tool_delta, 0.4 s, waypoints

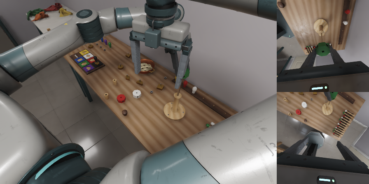R 42 305 344, 0 100 0, 85 0 -53, 128. L 193 466 554, 25 93 -28, 76 0 65, 57. Base. Camera 803, -4 74 67, 100 5 0

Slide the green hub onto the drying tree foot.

R500500500500500500500 L503501509500500500490 B500500500
